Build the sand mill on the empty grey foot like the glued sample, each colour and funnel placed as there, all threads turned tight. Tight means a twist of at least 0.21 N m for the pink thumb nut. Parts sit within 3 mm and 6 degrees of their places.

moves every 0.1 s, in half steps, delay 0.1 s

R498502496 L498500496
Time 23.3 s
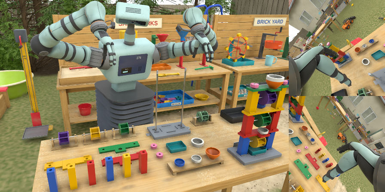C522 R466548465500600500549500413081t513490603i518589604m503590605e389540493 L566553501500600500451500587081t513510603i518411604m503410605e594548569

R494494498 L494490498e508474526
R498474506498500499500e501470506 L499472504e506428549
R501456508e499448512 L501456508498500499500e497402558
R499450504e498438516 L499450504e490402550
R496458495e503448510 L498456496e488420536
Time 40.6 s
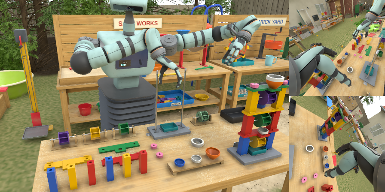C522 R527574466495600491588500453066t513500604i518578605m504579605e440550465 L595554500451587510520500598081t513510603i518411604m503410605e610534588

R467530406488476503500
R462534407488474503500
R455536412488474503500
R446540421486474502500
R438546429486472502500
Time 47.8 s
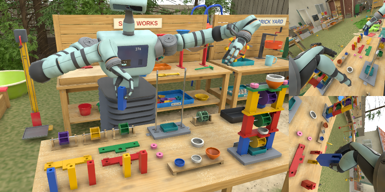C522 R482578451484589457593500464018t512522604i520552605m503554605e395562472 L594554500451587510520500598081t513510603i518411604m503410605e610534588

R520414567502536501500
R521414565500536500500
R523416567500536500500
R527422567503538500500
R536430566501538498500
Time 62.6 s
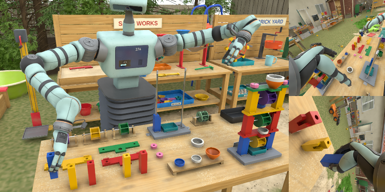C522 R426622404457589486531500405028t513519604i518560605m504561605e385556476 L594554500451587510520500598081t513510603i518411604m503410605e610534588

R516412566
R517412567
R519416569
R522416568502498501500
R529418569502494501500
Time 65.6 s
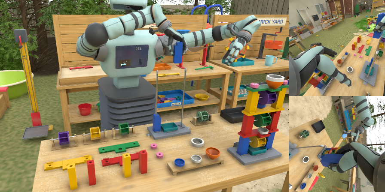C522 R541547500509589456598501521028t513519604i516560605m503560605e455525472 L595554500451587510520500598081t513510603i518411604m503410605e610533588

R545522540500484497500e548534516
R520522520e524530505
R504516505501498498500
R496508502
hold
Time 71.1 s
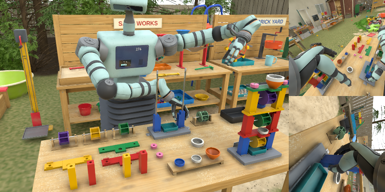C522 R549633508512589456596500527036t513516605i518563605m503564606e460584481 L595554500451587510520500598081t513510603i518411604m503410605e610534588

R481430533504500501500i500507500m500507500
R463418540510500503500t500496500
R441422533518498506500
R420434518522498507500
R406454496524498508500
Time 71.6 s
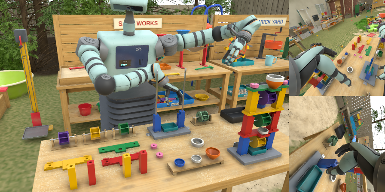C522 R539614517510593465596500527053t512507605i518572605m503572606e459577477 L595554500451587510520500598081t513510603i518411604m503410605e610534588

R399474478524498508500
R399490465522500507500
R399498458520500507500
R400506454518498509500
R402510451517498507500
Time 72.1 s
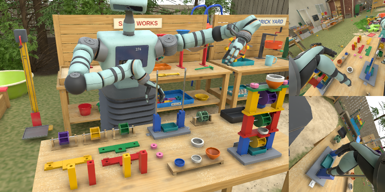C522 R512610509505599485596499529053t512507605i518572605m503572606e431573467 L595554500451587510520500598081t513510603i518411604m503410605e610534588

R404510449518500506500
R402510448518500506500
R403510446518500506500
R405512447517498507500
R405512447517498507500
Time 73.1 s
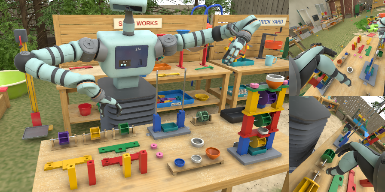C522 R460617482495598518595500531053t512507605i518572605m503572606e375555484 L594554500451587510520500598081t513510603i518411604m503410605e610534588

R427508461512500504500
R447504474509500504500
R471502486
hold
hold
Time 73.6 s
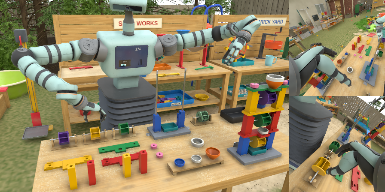C522 R445619474492596526595499531053t512507605i518572605m503572606e370552489 L594554500451587510520500598081t513510603i518411604m503410605e610534588

R499498502
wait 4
R500498503
hold
R502498501
hold
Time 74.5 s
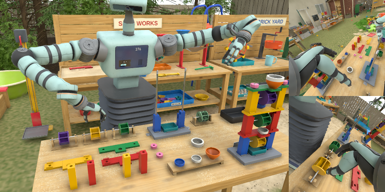C522 R445619474492596526595500531053t512507605i518572605m503572606e370552489 L594554500451587510520500598081t513510603i518411604m503410605e610534588

hold
R497516508
R495538514
R493556517
R491562518500498500500
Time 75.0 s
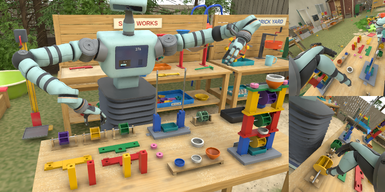C522 R445625476492596526595500531053t512507605i518572605m503572606e370554489 L594554500451587510520500598081t513510603i518411604m503410605e610534588

R493552517
R495534514
R498516509
hold
R500498500
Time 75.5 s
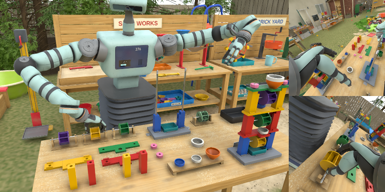C522 R444636479491596526595500532053t512507605i518572605m503572606e370561490 L594554500451587510520500598081t513510603i518411604m503410605e610534588

hold
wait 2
Rt500505500i500495500m500495500
hold
Ri500495500m500495500
Rt500504500i500495500m500495500
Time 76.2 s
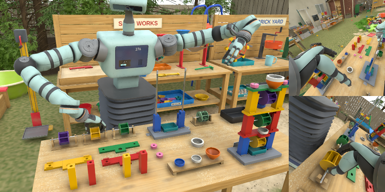C522 R444636479491596526595500532046t513510605i518568605m503568606e371561489 L594554500451587510520500598081t513510603i518411604m503410605e610534588

Rt500504500i500495500m500494500
Rt500504500i500495500m500494500
Ri500498500m500498499
Rt501515497i500492498m500496498
Rt502525494i499486497m500493498
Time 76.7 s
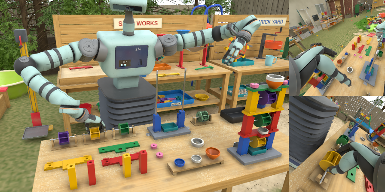C522 R444636479491596526595500532039t513512605i518563605m503563606e371561489 L594554500451587510520500598081t513510603i518411604m503410605e610534588

Rt502528492i499484496m500491497
R499482502t502528492i499482495m500489497
R499456502
R508434506
R527420517m501489497
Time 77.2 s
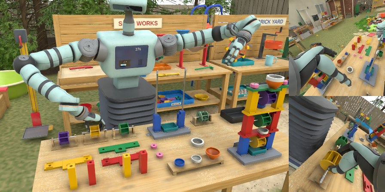C522 R444632478491596526595500532036t513514604i517563605m503563605e370558490 L594554500451587510520500598081t513510603i518411604m503410605e610534588

R547420527
R567434537
R578446542e533500465
R580450544e542500459
R580452544498500499500
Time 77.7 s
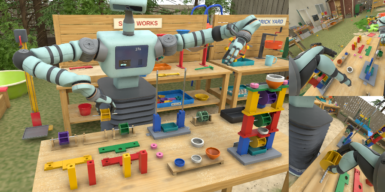C522 R459613486491596526595500532036t513514604i517563605m503563605e374553485 L594554500451587510520500598081t513510603i518411604m503410605e610534588

R581456545495500496500
R584464547489500495500
R589472548483502493500
R589482548477502491500
R589492548471500489500
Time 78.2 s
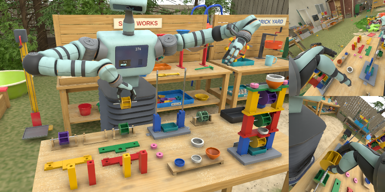C522 R482603498493598518595501532036t513514604i517563605m503563605e392554472 L594554500451587510520500598081t513510603i518411604m503410605e610534588

R584502544469500487500
R576508541468500486500
R569514538465500487500
R564518535465500487500
R559520531466500485500
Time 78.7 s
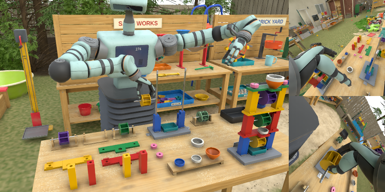C522 R505604509503599488595501532036t513514604i517563605m503563605e421560465 L595554500451587510520500598081t513510603i518411604m503410605e610533588

R559522528465500487500
R561524525467500488500
R563524519467500488500
R558524498469500487500
R551524468477500491500
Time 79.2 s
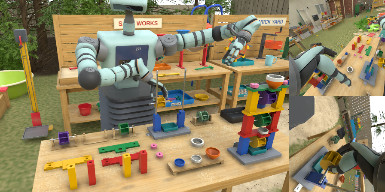C522 R523611515514590458595500532036t513514604i517563605m503563605e447569469 L595554500451587510520500598081t513510603i518411604m503410605e610533588

R540520450486500495500
R524512451
R510506463
hold
R500498497
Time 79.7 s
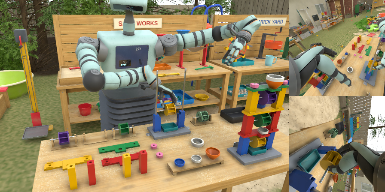C522 R533615504518584449595499532036t513514604i517563605m503563605e449571470 L595554500451587510520500598081t513510603i518411604m503410605e610533588

Rt501527492i500482496
hold
hold
hold
hold
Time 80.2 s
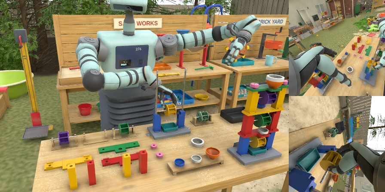C522 R534615504518584449595499532036t512514604i518563605m504563605e448571470 L595554500451587510520500598081t513510603i518411604m503410605e610533588

R496496499
hold
R496498502
R496498502
hold
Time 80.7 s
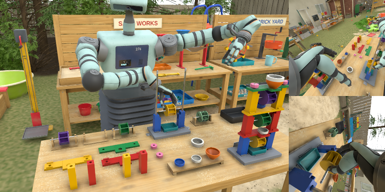C522 R533615504518584449595499532036t512514604i518563605m504563605e448571470 L595554500451587510520500598081t513510603i518411604m503410605e610533588

hold
R496508502500502500500
R496520502
R496524502500502497500
R499524502
R499526502
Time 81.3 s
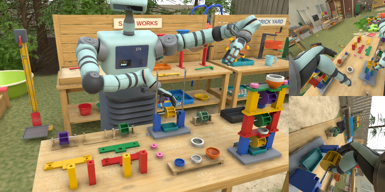C522 R533619504518584448595499531036t512514604i518563605m504563605e447574471 L595554500451587510520500598081t513510603i518411604m503410605e610533588

R497526500
R497526500
R498526503
R498516503t503528492
R497504500
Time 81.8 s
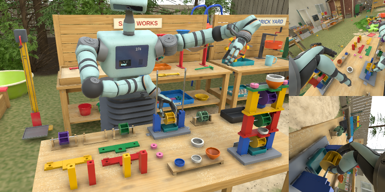C522 R533628504518584448595499531036t512514604i518563605m504563605e446580473 L595554500451587510520500598081t513510603i518411604m503410605e610533588

hold
hold
hold
Rt502514497i500491498m500495499
R498496503t499500500i500499500m500499500
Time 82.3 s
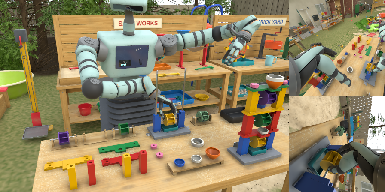C522 R533628504518584448595499531037t512514604i518563605m504563605e446580473 L595554500451587510520500598081t513510603i518411604m503410605e610533588

R498494503t500499500i500501500m500501500
Rt500499500i500502500m500502500
R496494502t500499500i500502500m500503500
Rt500498500i500503500m500503500
R498494503t500493500i500508500m500508500
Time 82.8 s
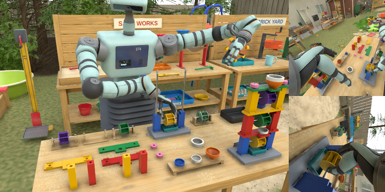C522 R533628504518584448595498531042t512511604i518565605m504566606e446580473 L595554500451587510520500598081t513510603i518411604m503410605e610533588

R498490506t501489500i500513500m500512500
R493472517
R488452526e515478493
R485426527502506501500e522464491
R486402519503512502500e526454492
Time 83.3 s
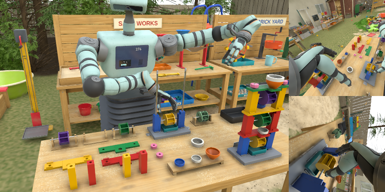C522 R531620508518584448595498530065t512500605i518578605m504578606e448578473 L595554500451587510520500598081t513510603i518411604m503410605e610534588

R487390508506518502500e525440489
R488388496509522502500e522428487
R488388489509524502500
R489388487509524502500
R489388487507524500500
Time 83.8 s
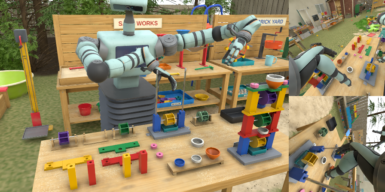C522 R528591508507588452599498512066t513500604i518578605m504578606e454560469 L595554500451587510520500598081t513510603i518411604m503410605e610534588

R489388487507524500500
R487392483509526502500
R482398477510530500500
R475424467511532498500
R468454456512534497500e458462496
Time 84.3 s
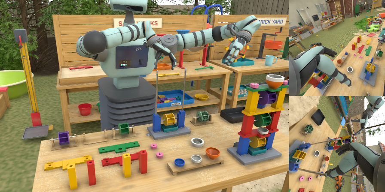C522 R525562503496592460599498486066t513500604i518578605m504578606e453531470 L595554500451587510520500598081t513510603i518411604m503410605e610534588

R462492447512536497500e452494487
R458524439512534497500e449522482
R457550436511532495500
R457568436509532494500
R456576438509530494500
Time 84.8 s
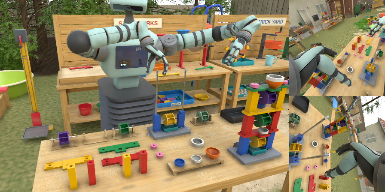C522 R514567487489596474589498455066t513500604i518578605m504578606e439531466 L595554500451587510520500598081t513510603i518411604m503410605e610534588

R455576440508528496500
R455578440508530496500
R456578438508530493500e441574499
R456576438506528492500
R456576438506528492500
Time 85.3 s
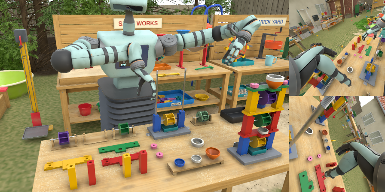C522 R502590470489598486573498432066t513500604i518578605m504578606e422548464 L595554500451587510520500598081t513510603i518411604m503410605e610533588

R456578438506530492500
R456578438506530492500
R457576441504528491500
R457576441504528491500
R455576440504528491500
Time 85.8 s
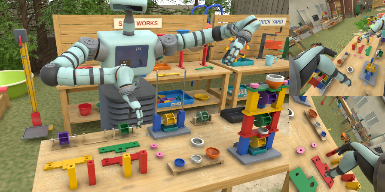C522 R491612452494600494551498414066t513500604i518578605m504578606e408564468 L595554500451587510520500598081t513510603i518411604m503410605e610533588

R458574442503528490500
R467558454502522491500
R476538468500516493500
R487518483
hold
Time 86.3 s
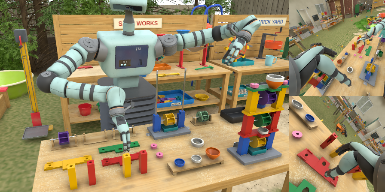C522 R482629440500600498532498405066t513500604i518578605m504578606e401573472 L595554500451587510520500598081t513510603i518411604m503410605e610533588

R499498502500502500500
hold
hold
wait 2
R500496503
hold
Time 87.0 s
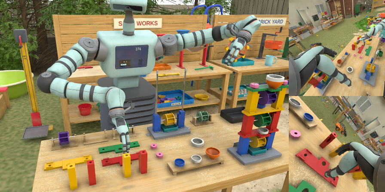C522 R482629439500600498531498405066t513500604i518578605m504578606e400574473 L595554500451587510520500598081t513510603i518411604m503410605e610533588

hold
hold
R499522502
R499548502
R499564502498498499500
R500568500
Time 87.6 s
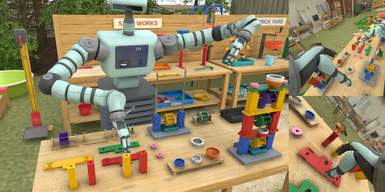C522 R482635440500600498531498405066t513500604i518578605m504578606e401577473 L595554500451587510520500598081t513510603i518411604m503410605e610533588

R499554502e511524505
R499534502
R497514500
R498506503
hold
